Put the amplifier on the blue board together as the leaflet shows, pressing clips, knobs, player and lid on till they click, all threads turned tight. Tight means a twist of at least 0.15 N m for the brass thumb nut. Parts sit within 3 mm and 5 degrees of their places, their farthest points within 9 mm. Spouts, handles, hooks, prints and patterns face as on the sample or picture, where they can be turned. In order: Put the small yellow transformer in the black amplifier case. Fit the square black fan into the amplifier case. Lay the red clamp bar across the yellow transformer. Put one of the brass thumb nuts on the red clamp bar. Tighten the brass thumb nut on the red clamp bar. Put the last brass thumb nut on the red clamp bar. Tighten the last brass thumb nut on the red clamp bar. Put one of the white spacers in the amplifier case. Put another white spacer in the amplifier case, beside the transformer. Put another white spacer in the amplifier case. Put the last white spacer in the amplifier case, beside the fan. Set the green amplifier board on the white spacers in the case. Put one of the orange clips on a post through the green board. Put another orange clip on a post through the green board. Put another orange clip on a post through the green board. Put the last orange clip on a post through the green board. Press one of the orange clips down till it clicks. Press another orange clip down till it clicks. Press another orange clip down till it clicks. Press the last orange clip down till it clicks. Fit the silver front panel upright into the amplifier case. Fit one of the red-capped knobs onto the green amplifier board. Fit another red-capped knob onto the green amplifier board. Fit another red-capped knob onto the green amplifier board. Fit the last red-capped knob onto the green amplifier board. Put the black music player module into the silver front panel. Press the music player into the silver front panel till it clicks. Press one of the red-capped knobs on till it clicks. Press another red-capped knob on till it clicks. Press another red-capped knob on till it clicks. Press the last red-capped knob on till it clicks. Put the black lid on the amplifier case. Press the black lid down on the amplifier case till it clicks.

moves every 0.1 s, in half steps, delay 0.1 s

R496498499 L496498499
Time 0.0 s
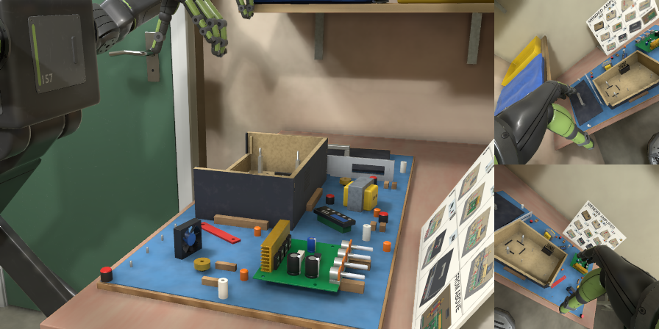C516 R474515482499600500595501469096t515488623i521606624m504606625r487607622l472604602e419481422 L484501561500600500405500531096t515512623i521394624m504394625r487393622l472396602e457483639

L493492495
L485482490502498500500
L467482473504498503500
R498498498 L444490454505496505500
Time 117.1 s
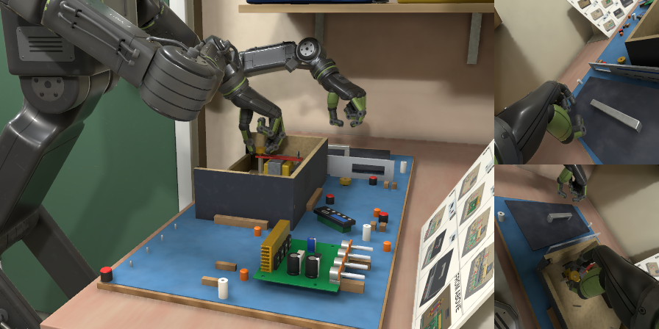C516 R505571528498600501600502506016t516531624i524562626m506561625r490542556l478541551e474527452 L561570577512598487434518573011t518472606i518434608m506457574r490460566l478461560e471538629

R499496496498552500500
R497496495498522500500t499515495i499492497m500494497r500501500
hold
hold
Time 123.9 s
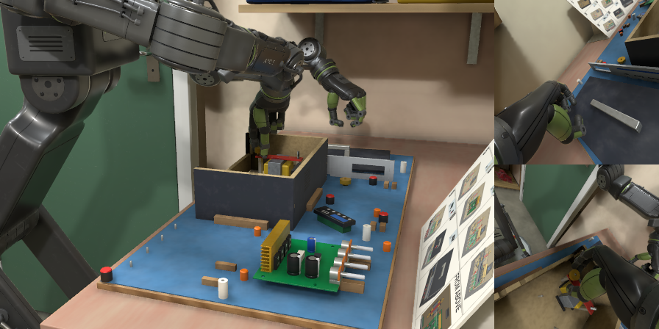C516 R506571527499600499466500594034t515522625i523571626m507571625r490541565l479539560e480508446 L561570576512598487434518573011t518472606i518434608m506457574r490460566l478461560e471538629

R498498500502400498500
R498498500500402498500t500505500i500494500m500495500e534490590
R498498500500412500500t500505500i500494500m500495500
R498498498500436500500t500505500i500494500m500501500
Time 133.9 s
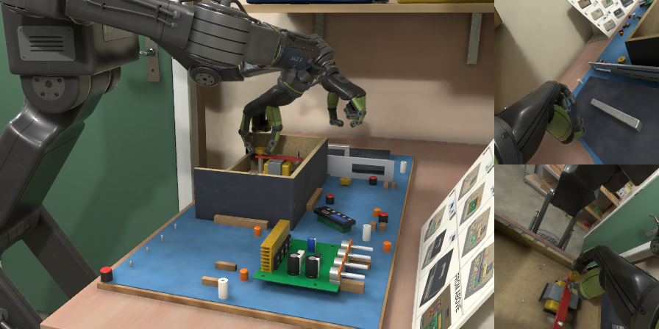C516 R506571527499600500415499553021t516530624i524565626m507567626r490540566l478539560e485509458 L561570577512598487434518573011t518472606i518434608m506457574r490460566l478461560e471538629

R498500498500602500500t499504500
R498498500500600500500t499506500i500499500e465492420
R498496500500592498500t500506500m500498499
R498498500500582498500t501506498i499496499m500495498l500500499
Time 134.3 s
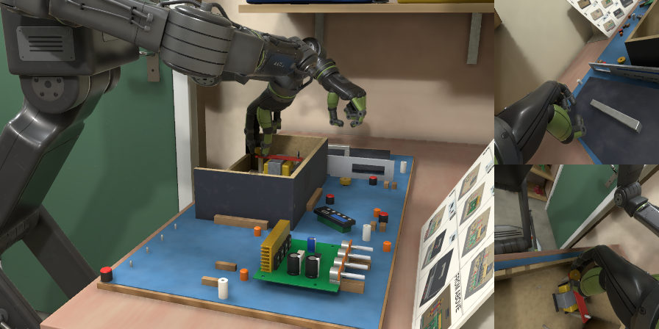C516 R506571527499600499472500596018t515534625i524566626m506568626r490540566l478539560e478507441 L561570576512598487434518573011t518472606i518434608m506457574r490460566l478461560e471538629

R498498500502576500500t501513495i498492498m500491497r500500497l501500497
R498498500502572500500t502521491i498488496m500488495e484494473
R498496500500570500500r500500497l501500497
R500496500500572500500t501521492r500500497l501500498
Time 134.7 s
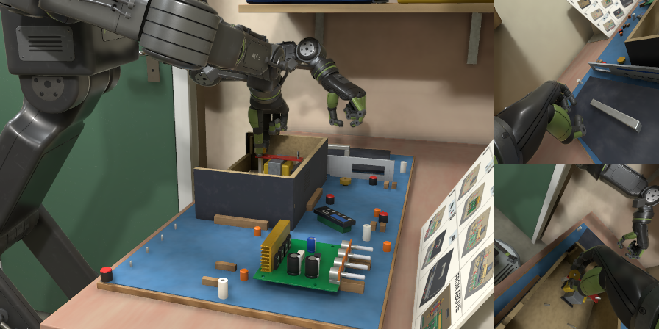C516 R505571527499600500527501596015t516535624i524565625m506566625r490540563l479539557e475505435 L561570577512598487434518573011t518472606i518434608m506457574r490460566l478461560e471538629

R500496500500576500500m499490496r500500497l500500498
R500496500500580498500r500500497l500500498
R502496500500588498500r500500497l500500498
R502496498500596498500
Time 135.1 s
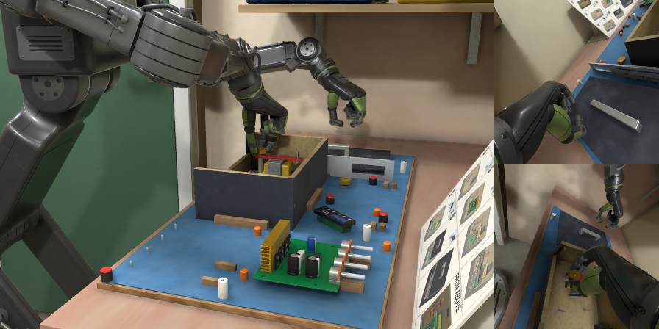C516 R505571527498600500574501567015t516535625i524564625m506565625r490540560l479539554e472516437 L561570576512598487434518573011t518472606i518434608m506457574r490460566l478461560e471538629

R504496499498602498500i498490497m500491497r500501498l500501498
R504496499498602500500e519550581
R505496497498590500500
R505496497498574500500m500493497r499501499l500501499
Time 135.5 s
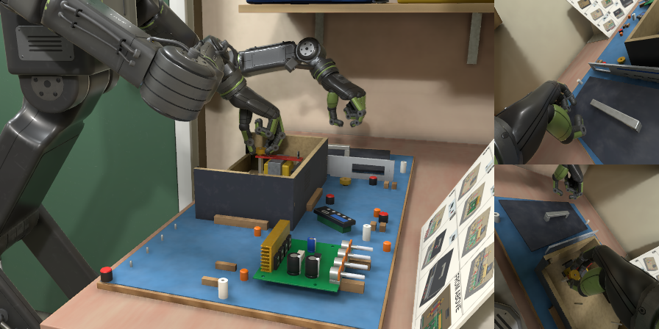C516 R505571528498600501600502501015t516534625i524564625m506564625r490540558l479540552e475527452 L561570577512598487434518573011t518472606i518434608m506457574r490460566l478461560e471538628

R503496494498544500500
R503496494
Rt501522491r500502499l500501499
hold
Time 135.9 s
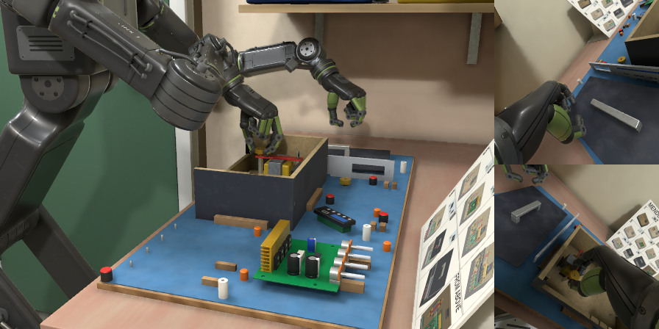C516 R505571528498600501597502475015t516534625i524563625m505564625r490541557l478541551e475530458 L561570577512598487434518573011t518472606i518434608m506457574r490460566l478461560e471538628

Rt500517494i499494498m500495498r500501500
R503496494498496500500t500506499i500498500m500498500r500499500l500499500
R503496494498490500500t500499500i500501500m500501500l500499501
R501496494498470500500t500498500i500504500m500503500r500499500e504478470
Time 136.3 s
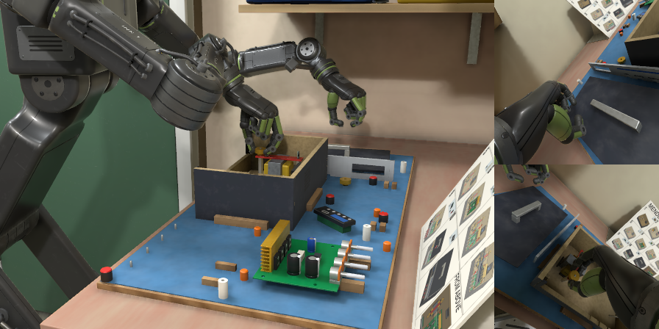C516 R505571528499600501597502478018t516531625i524563625m505564625r490542556l478541551e475529457 L561570577512598487434518573011t518472606i518434608m506457574r490460566l478461560e471538628

R501498494498446500500t500497499i500506500m500506500
R499500494500422500500t499491499i500507500m500507500r500499502l500500503
R497500495500406500500i499503500m501503500r500499506l501499503e485450419
R496500497500398500500t499495499m501501500r500499505l502497504
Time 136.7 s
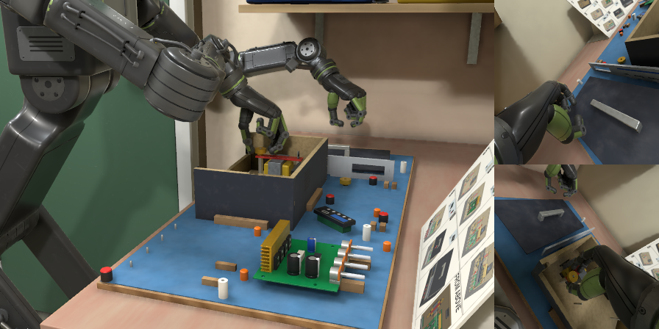C516 R506571527499600500596501528033t515522625i524570625m506571625r490540559l478541554e474522444 L561570576512598487434518573011t518472606i518434608m506457574r490460566l478461560e471538628

R496498497500398500500t500500499l501498503
R496498497502404500500t500502500r500500502l501499503e500436460
R498498500502412500500i500501500r500500502l500500502e515424480
R500498498502420500500r500500502l500500502
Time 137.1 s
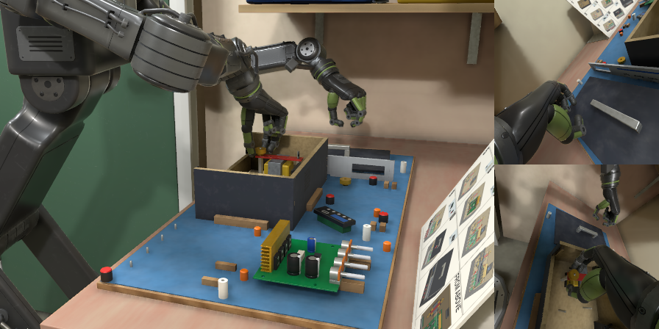C516 R505571527499600499555501584033t515523624i523570625m506570625r490540563l479538557e474508435 L561570576512598487434518573011t518472606i518434608m506457574r490460566l478461560e471538629

R500498498502428500500r500500502
R500496498502432500500r500500502l500500501
R502496500502430500500l500501501e513508522
R500496500502426500500e506544527
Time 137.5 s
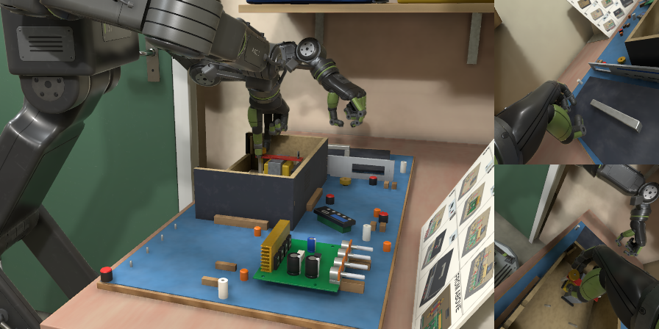C516 R506571527499600499506501600033t515523624i523571625m506570625r490540566l478539559e477502438 L561570576512598487434518573011t518472606i518434608m506457574r490460566l478461560e471538629

R498498500502422500500
R498498498500414498500
R498498500500404498500t500504500i500496500m500496500
R498498502500400500500t500505500
